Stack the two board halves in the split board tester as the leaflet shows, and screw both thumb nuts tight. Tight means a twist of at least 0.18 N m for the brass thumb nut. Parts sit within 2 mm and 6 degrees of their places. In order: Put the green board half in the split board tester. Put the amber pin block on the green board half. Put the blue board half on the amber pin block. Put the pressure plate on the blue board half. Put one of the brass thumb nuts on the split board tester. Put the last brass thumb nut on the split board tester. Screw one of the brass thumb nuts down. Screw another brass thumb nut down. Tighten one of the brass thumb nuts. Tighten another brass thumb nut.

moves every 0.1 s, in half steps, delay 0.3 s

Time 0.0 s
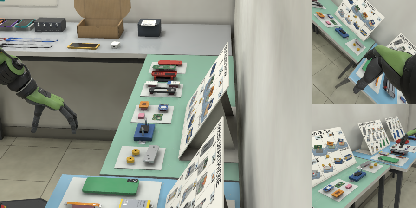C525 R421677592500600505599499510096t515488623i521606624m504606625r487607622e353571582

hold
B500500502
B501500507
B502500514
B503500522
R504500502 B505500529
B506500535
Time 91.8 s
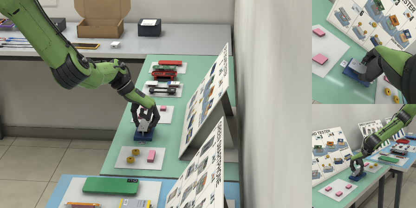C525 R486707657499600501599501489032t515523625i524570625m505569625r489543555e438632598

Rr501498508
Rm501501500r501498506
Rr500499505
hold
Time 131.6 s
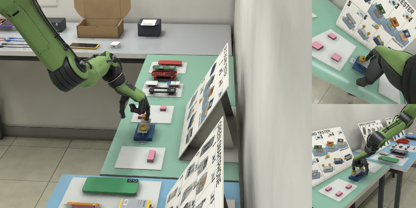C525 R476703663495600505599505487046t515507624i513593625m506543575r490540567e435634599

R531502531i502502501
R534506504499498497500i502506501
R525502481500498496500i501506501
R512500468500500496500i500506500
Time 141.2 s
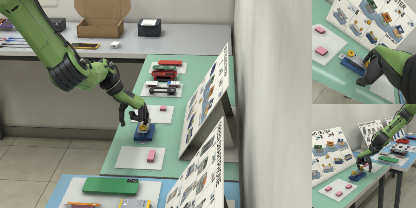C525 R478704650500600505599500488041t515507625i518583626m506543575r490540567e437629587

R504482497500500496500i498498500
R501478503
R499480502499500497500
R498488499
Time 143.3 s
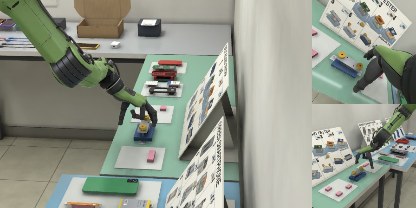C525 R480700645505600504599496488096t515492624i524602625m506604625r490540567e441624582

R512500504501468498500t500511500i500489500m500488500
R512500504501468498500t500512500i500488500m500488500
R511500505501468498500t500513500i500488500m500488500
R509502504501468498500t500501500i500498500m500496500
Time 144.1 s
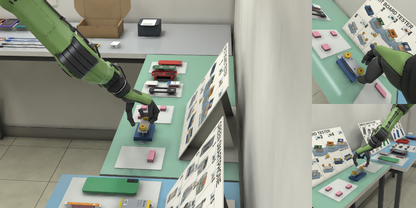C525 R485700646504600506595494529049t515515625i524578625m506580625r490540566e447616577

R499514502t500501500i500499500m500498500r500500501
Rt500509499i500495499m500495499r500500499
Rt500495501i501503500m500502501r500500501
hold
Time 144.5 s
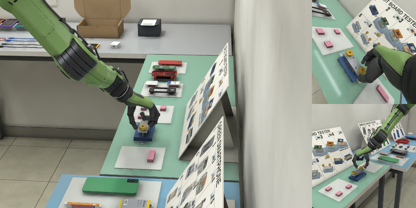C525 R486703647503600506594495534034t515524623i523572625m506573625r490540565e446617577

Rt500500501i500498501m500498501r500500501
R502500501t500504500m500495500
hold
R501498503t500505500i500494500m500495500
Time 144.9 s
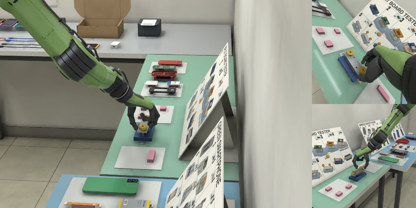C525 R486704647503600506594495534038t515521624i524574625m506574625r490540566e445618578

Rt500499500i500494500m500495500
Ri500494500m500495500
Rt500499500i500494500m500495500
Ri500494500m500495500
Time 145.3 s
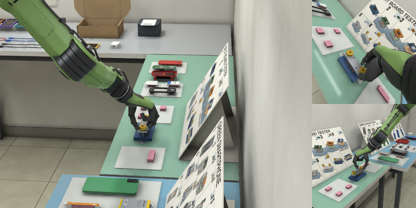C525 R486704647503600506594495534027t515525625i524567626m506567625r490540566e445618578

Ri500493500m500495500
Ri500493500m500495500
Rt500505499i500497499m500498499
Rt501515497i498493497m499494497r500500498
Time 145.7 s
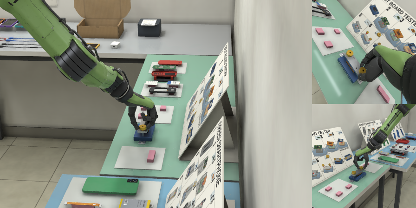C525 R486703647503600506594495534022t515523625i524560626m506561626r490540566e445618578

R498500499500502500500t502524494i497490495m499490495r500500497
R498500499500520500500t501520495m499491496r500500497
R499500497499542502500t501517495i498491496m500492496r500500497
R501500498499552502500r500500497
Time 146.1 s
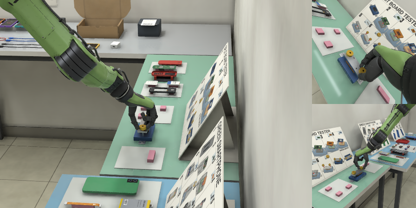C525 R486703647503600506594495534019t515525624i524557626m506559625r490540566e445618578

R501500498499554502500m500491496r500500497
R499498497500554500500i499492497r500500497
R499498497500554500500t502517495m499490495r500501497
R499498497498554499500t502519495i498491497m499488495
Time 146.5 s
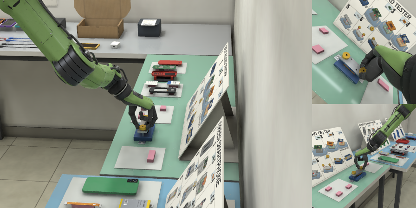C525 R486704647504600505600496504016t514527624i523556625m506560625r490540561e443623582

R499498497498552499500t503521493i498490496m499487494r500501498
R498498499499552497500t503523493i498489496r500501498
R498498499499554497500t503522493
R496498498497554496500r500501499
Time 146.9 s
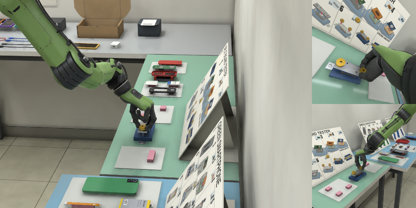C525 R485704648506600503594496465016t514528624i524556625m506560625r490541558e439629591

R496498498496552496500
R496498500496534498500
R496498500498512499500m500486493
hold
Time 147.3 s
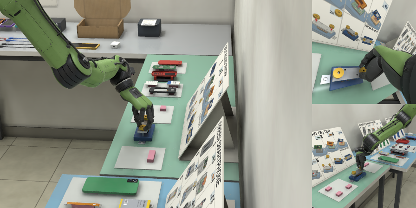C525 R484704648508600499573493432015t514528624i525556625m506561626r490542556e437633602

hold
R498498499500500500500
Rt505521493m498485492
hold
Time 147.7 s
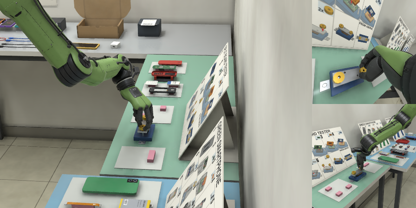C525 R484704648509600497565492424015t514528624i525556625m507561626r490543556e437634607

hold
Rt504519494i497491496m498486494
Rt502509498i498496499m499494498
Rt499500500i500501500m501500500
Rt500498500i501501500m501502500
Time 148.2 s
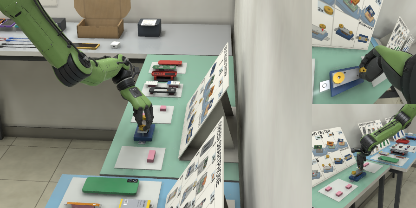C525 R484704648509600496565492424015t514528624i525556625m507561625r490543556e437634607

Rt500497500i501502500m501503500
Rt500496499i500503499m500503499
Rt500491500i501514499m500509499r500499503
Ri499517499m499511499r500498506
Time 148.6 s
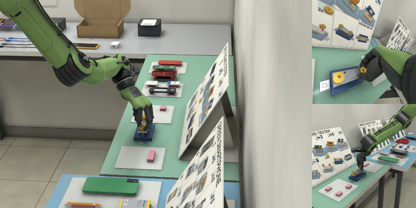C525 R484703648509600496565491424019t514526624i525558626m507563626r490543556e437634607

Rt501496501i499513500m499508500r500497507
Rr500499506
Rr500500504
Ri499500501
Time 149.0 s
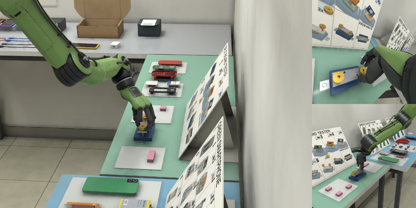C525 R484703648509600497565492424040t514518624i525573625m507573625r490541560e437634607

hold
Rr500500501
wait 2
R500500500502486501500
R500500500503466504500
R500500500504446504500
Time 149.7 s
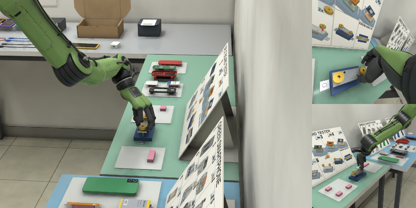C525 R484703648509600497565492425041t515518624i524575626m507575625r490540566e437634607

R500500500504430504500
R498500499503422504500
R500500500501420503500
R499500502500420500500
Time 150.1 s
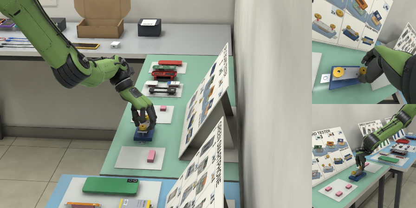C525 R484703648508600499577494437041t515518624i524575626m507575625r490540566e438633600

R497502501501422498500
R497502501501434498500
R497502501503454499500
R497500501503474499500
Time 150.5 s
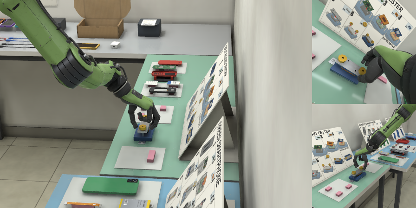C525 R486703647504600504600496497041t515518624i524575626m507575625r490540566e442625585

hold
R500500500500498500500
hold
Rt500502500i500497500m500498500
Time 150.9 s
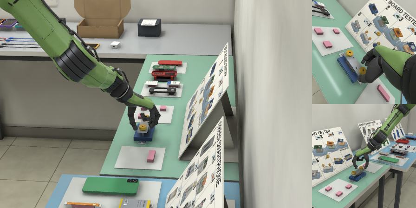C525 R486704647503600506594495533041t515518624i524575626m507575625r490540566e445618578

Rt500505500i500494500m500495500
R498500499t500505500i500494500
Rt500505500i500493500m500495500
Rt500505500i500493500m500495500
Rt500504500i500493500m500495500
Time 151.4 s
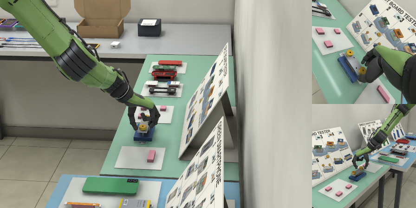C525 R486704647503600506594495534037t515520625i524572626m507573625r490540566e445618578

Rt500505500i500493500m500495500
Rt500499500i500493500m500495500
Ri500493500m500495500
Ri500498499m500495500
